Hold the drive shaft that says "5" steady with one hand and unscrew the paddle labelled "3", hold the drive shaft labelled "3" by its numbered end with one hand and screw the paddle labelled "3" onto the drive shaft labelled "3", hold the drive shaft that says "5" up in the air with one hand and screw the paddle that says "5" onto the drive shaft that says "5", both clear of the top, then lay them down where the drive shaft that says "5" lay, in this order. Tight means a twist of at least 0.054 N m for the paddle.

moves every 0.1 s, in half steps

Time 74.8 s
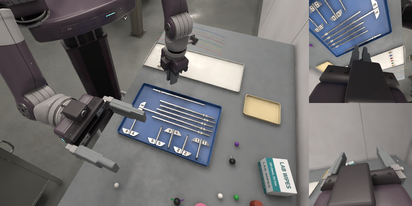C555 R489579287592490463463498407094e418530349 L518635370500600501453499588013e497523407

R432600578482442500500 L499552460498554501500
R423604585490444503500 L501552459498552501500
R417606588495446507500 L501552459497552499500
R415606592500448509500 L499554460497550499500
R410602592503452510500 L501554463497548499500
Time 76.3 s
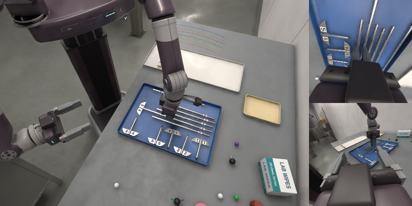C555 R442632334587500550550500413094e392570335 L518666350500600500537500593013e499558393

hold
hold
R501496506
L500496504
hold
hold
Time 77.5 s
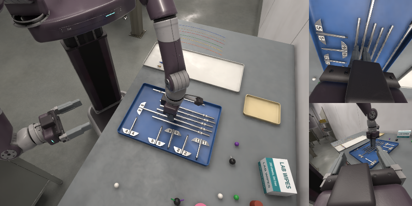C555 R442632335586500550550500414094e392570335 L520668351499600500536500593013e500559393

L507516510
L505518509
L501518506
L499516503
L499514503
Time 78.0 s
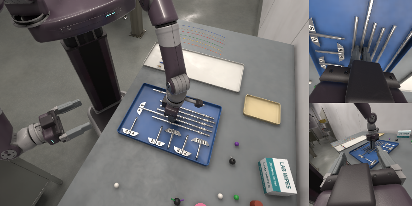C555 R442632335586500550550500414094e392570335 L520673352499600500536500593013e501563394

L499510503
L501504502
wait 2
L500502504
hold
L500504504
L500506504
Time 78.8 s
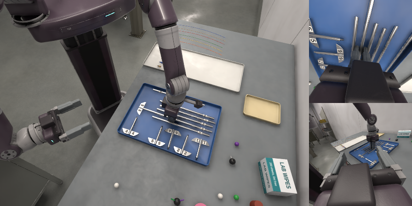C555 R442632335586500550550500414094e392570335 L520674352500600500536500593013e501565394

hold
hold
L500506504500500500487
hold
L500506504
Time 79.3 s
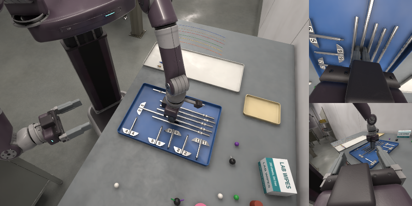C555 R442632335586500550550500414094e392570335 L520674352500600500536500593009e501565394

hold
L500502504
L500492504
L498476505
L497458504500496500500
L492440506500490500500
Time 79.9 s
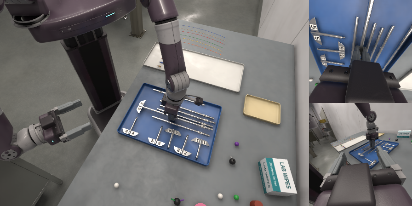C555 R443632335586500550550500414094e392570335 L520670352500600500535500594009e500560394

L485422510501486502500
R503498505 L478410514501480502500
R509498509 L471406517503470501500
R518498513 L465412520502462499500
R524498517 L457422527502454499500
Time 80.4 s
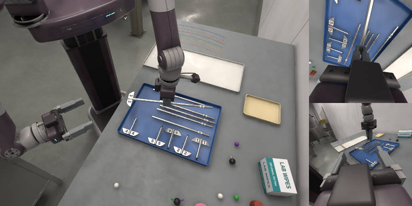C555 R445632336586500550550500414094e393569335 L512647356501600499508500600009e496539397

R533498521 L449436531501446502500
R542500525 L443448534501442502500
R542500525498500501500 L445458533501442502500
R537500524 L450466530501448502500
R530498518 L459474526501458502500
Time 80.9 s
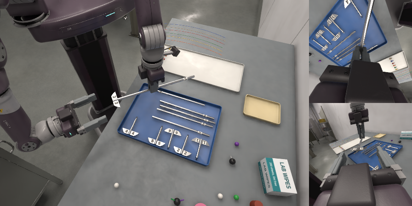C555 R455633342586500550550500414094e401568337 L499636364500600499459501591009e487524403

R519498515 L471480517503472501500
R512498510 L483488511503484501500
hold
hold
hold
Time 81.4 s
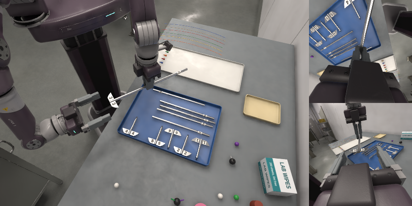C555 R457632343586500550550500414094e403567337 L496634365500600501450499587009e484521404

R503500505506500503500
R505500509516502510500
R508500512532502517500
R515500515545502526500
R518502518558502533500
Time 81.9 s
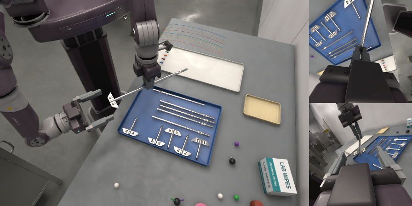C555 R459633344587500550548525416094e404567337 L496634365500600501450499587009e484521404

R521504518567502537500
R522504520570502540500
R522502520570500540500
R522502520567502537500
R523502522566502536500
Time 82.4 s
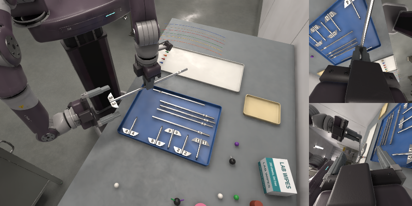C555 R465634349587500548525586456094e409567337 L496634365500600501450499587009e484521404

R525502523560502534500
R529500521554500531500
R528500519544500524500
R525498518532500519500
R521498514522502511500 L499496503
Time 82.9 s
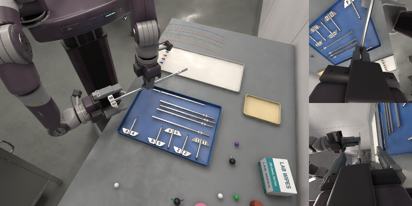C555 R472635354587500548503600495094e416567339 L496634365500600501450499587009e484521404

R512498510513500507500
R505498506506500503500
hold
hold
hold
R499496503500500500460
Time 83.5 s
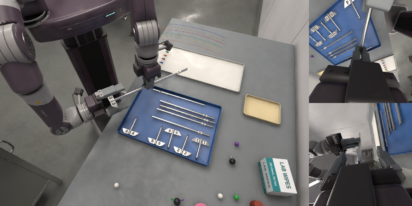C555 R473635354588500548500600500094e418567339 L496634365500600501450499587009e484521404

R498496501500500500460
R500496500500500500460
R501498502499500498460
R500498504499500498463
hold
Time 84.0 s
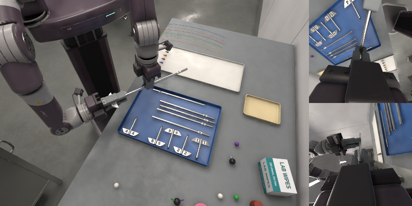C555 R473634354588499548501600500009e418567339 L496634365500600501451499587009e484521404

R499498503
hold
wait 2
R499498503459500476500
R499498503415500454500
R499498503396500443500
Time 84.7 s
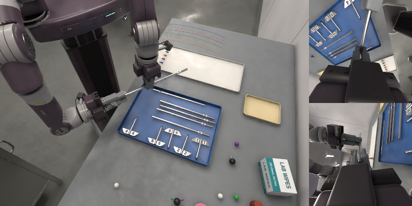C555 R473634354588499548522590462009e417568340 L496634365500600500451500587009e484521404

R499498503403500447500
R499500503438500467500
R499498503476500488500
hold
hold
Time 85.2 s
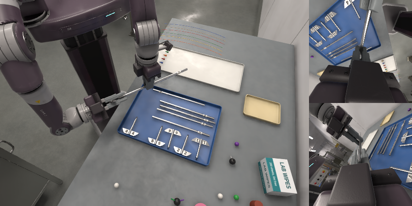C555 R473634354588499548538564433009e417568341 L496634365500600500451499587009e484521404

R499500503498500501540
R499500503498500501540
R499498503501500502540
R499498503501500502540
R501498502500500500534
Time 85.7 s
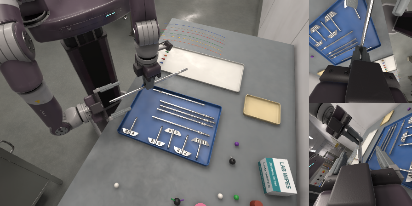C555 R473634354588499548537565433094e417568341 L496634365500600501450499587009e484521404

hold
R500496504
R500484504
R500468504498498501500
R497452511
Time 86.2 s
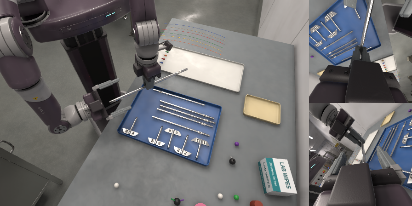C555 R473631354587500548537564433094e417564341 L496634365500600501450499587009e484521404

R493442517
R483436529
R475438542
R467462558
R463494567
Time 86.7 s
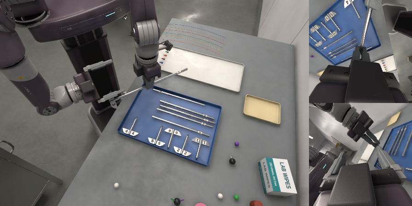C555 R468618365588500548537564433094e415549343 L496634366500600501451499587009e484521404

R467532558
R477560539
R497572506 L501498502498498501500
R515568477501500502500
R530542453 L499496503500500500500
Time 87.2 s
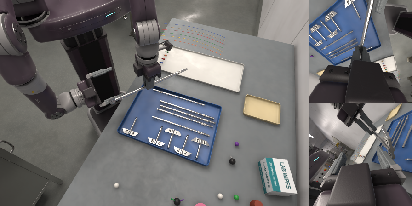C555 R466633367587499549538565434094e414563342 L496634365500600500450500586009e485521404

R537508440 L499496503
R534468444
R524440459
R506426490
R487428523
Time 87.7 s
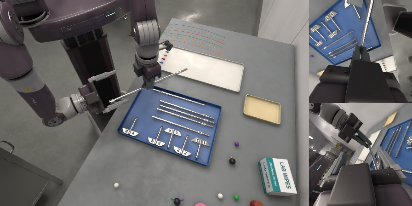C555 R471622358587500549537565433094e416556342 L496634365500600500450500587009e484521405

R472450551
R464480566
R465518563
R471550549
R488570520
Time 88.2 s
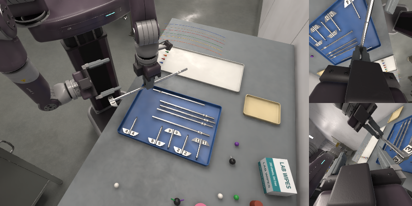C555 R464624371588500548537565433094e413554343 L496634366500600500450500587009e484521404

R506572490
R524552460
R535524441
R535484441
R529450451
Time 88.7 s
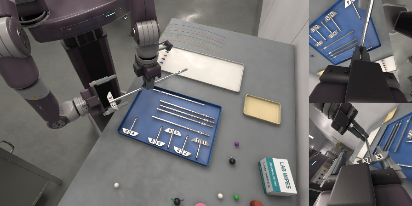C555 R471631358587500549538565434094e416564341 L496634365500600500450500587009e484521404

R512430480
R496424509
R478440541
R466464560
R462504565
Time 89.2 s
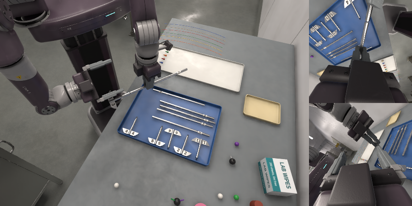C555 R467617365588501548536564433094e414549344 L496634366500600500450500587009e484521404

R467538558
R483564533
R499572503
R517560471
R530536449
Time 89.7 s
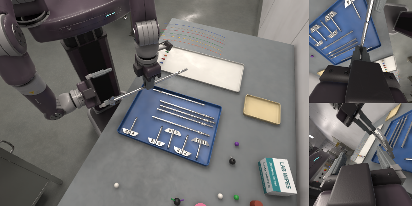C555 R466633366587499549538565434094e413563342 L496634365500600500450500587009e484521404

R537498440
R534464444
R519436468
R503424496
R483432529
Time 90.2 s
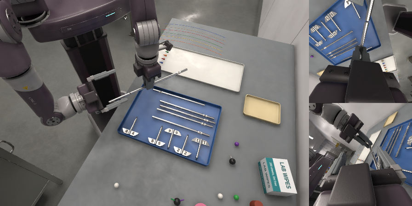C555 R471621357587500549537565433094e415555342 L496634365500600500450500587009e484521404

R470452551
R463490564
R463524564
R476556544
R492572515
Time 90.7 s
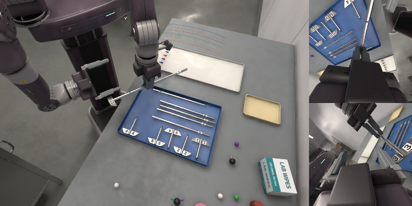C555 R463625370588500548537565433094e412554343 L496634366500600500450500587009e484521404

R511568483
R527550457
R535514441
R535478441
R525444458
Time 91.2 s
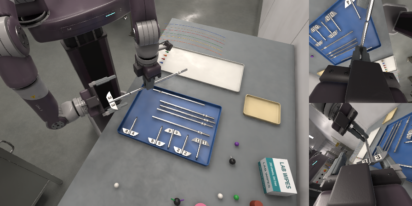C555 R470631358587500549538565434094e415564341 L496634365500600500450500587009e484521404

R511426483
R490428516
R476442544
R464474561
R462504565
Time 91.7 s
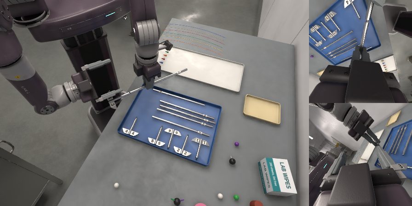C555 R466618365588500548536565433094e413549344 L496634366500600500450500587009e484521404

R474510545
R491504518
R500500504
hold
R498504505
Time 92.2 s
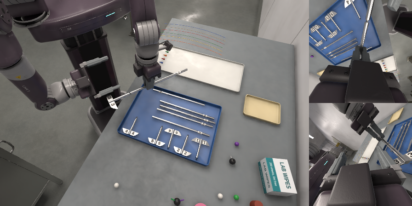C555 R464619369587500549537565433094e412550344 L496634365500600500450500587009e484521404

R495532512
R493562513
R505570493
R520558465
R532528445
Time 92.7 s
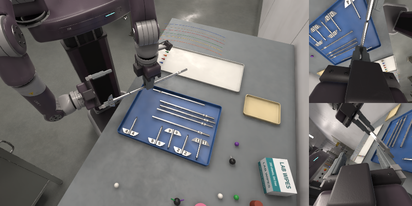C555 R466633365587499549538565434094e413564342 L496634365500600500450500587009e484521404

R536494439
R531458450
R519432472
R498424505
R482432534
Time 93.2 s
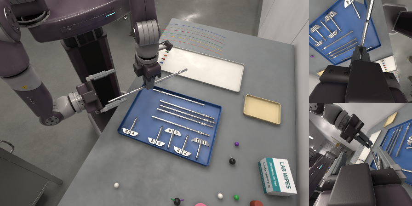C555 R470621358587500548537565433094e415555342 L496634365500600500450500587009e484521404

R468460555
R463494567
R466532560
R476558541
R490558516
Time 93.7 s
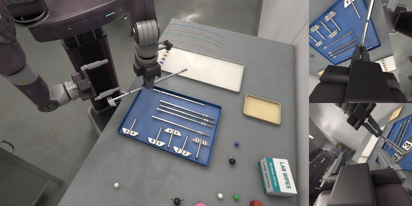C555 R463625370588500548537565433094e412555343 L496634365500600500450500587009e484521404

R500546500
R496542509
R489544522
R500544504
R517540473
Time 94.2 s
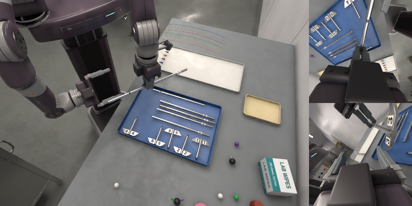C555 R462636371587499549538564433094e411568342 L496634366500600500450500587009e484521404

R535522441
R545498425
R541476431
R531466448
R518474470
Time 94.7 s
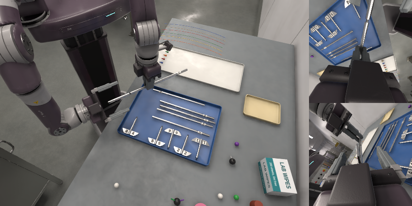C555 R472635354587500549537565433094e415568341 L496634365500600500450500587009e484521404

R507488492
hold
hold
R499496503500500500460
R500494504498502501460
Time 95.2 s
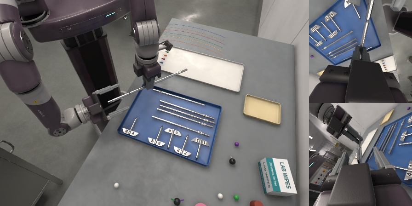C555 R472634354587500549537565433062e416567341 L496634365500600500450500587009e484521404

R500494504498502501460
R500496504499500498460
R499500503500500500460
R499500503500500500460
R499498503500500500460
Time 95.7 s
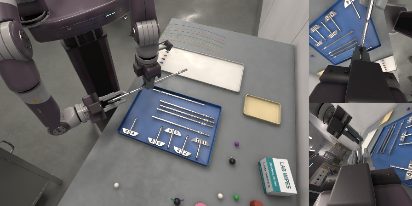C555 R472634354588500548537564433022e416567341 L496634365500600500450500587009e484521404

R499498503500500500478
hold
hold
R502498504475498486500
R502498504447498471500
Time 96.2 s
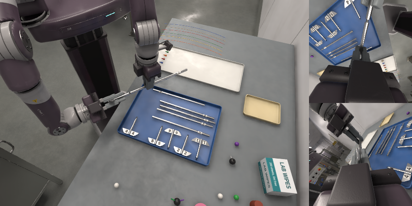C555 R472634354587500549539559429009e416567341 L496634365500600500450500587009e484521404

R502498504428498461500
R499498503420498454500
R499498503414498452500
R499496503414500452500
R499498503414500452500
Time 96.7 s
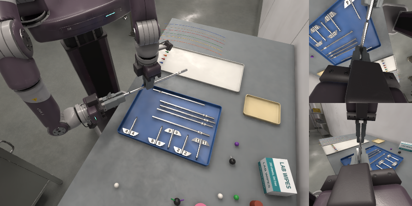C555 R472634354587501549548480414009e415567343 L496634365499600500451500587009e484521405

R499498503413498450500
R497498504413498450500
R497498504414500452500
R497498504414500452500
R497498504413498450500
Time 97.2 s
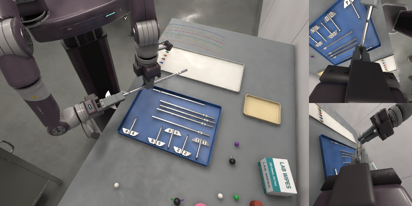C555 R472634354587501549518407468009e414568345 L496634366500600501451499587009e484521404

R499498503413498450500
R499498503416498451500
R497498504426498457500
R497498504439500464500
R496498502462500479500
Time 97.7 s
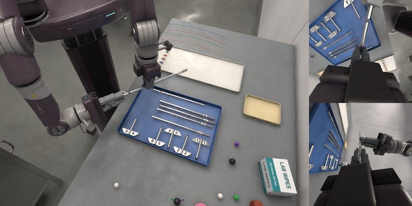C555 R472634354587500549483406530009e413569347 L496634366500600501451499587009e484521404

R494498501
R490498498
R492498497
R495498498
hold
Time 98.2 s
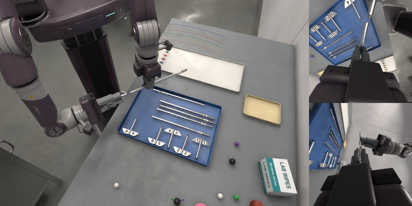C555 R470634353587500549481409536009e412569347 L496634365500600500450500587009e484521405

hold
hold
R496498500507500505500 L506502499500508500500
R489498497516500510500 L517508493500518500500
R482498491524500512500 L533516485499534498500
R479500490530500514500 L545524479499546498500
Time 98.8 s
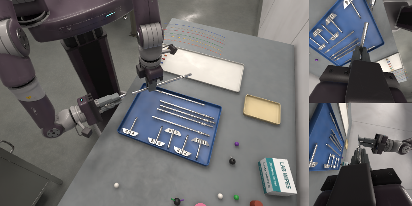C555 R468634351587500549486404526009e410569346 L499636364500600500462500593009e487524403

R482500491528500515500 L556532473500556500500
R486498494520500512500 L560542469500562500500
R493496499510500506500 L560554471499560498500
L553568477496554497500
L543582482497546499500
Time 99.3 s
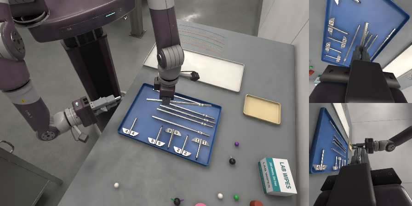C555 R465634350587500549494401510009e408569344 L514649356499600501514499599009e496540397

L535590484497536499500
L526588489499526498500
L517578493496518497500
R499498503 L510558497496510497500
L504538500
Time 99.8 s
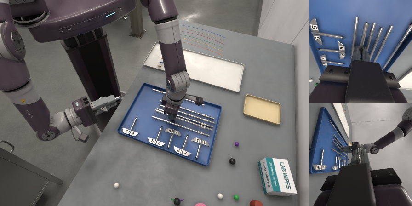C555 R465634350587500549494401511009e408569344 L520669353499600501535500594009e500562394

L501520502
L499508503
L499502503
hold
hold
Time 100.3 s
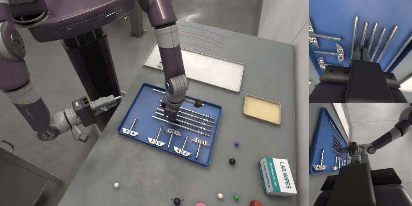C555 R465634350587500549494401511009e408570344 L521674352501600500536500593009e500564394

L499500503501502502510
L499500503501502502504
hold
hold
L499494503
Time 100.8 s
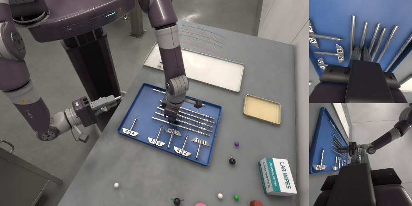C555 R465634350587500549494401511009e408570344 L521674352500600500536500593013e500565394

L499488503
L499478507
L496466513
L493454526
L488446542
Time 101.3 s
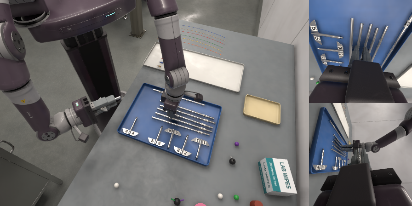C555 R465634350587500549494401510009e408570344 L520666356501600500536500593013e500557395

L484448560501500502500
L479458576
L475478587
L474500593
L476520584
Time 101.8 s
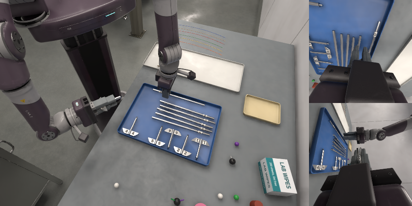C555 R465634350587500549494401511009e408570344 L513660376500600500536500593013e500541401

L480530569501500502500
L484532551
L491526534
L495516521
L498506510
